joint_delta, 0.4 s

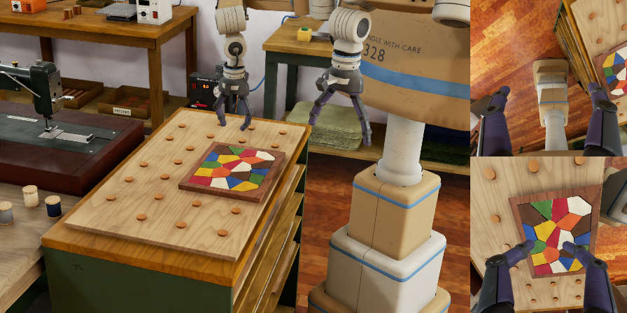R joints 77 80 -89 131 -82 -9 33, 238 -422 143, 1 0 -100, -30 95 0, 46, tips 0 -32 146, 0 31 146. L joints 115 -7 -96 85 -84 25 -89, 346 18 304, 0 0 -100, 0 -100 0, 126, tips 0 75 146, 0 -74 147. Torso joints 632. Base. Camera 1379 710 853, -64 -63 -45, -71 71 1

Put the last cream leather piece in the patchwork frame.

done
